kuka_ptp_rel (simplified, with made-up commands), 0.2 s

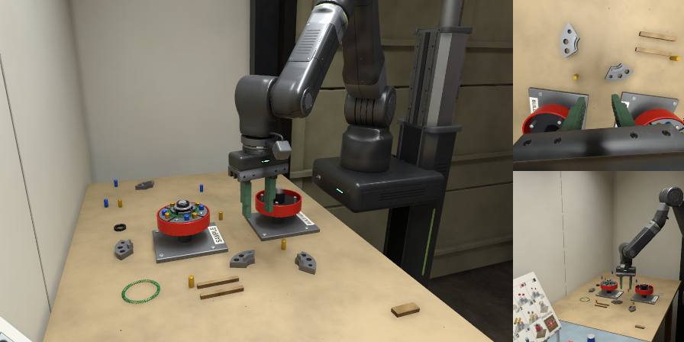R joints -38 43 92 0 46 115, 476 244 96, 0 -1 -100, 97 24 0, 42. Torso joints 477. Base. Camera 691 882 395, -30 -90 -31, -95 31 1

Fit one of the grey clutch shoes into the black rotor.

PTP_REL {A1 -0.35, A2 4.41, A3 -5.44, A4 0.61, A5 1.18, A6 -7.20}
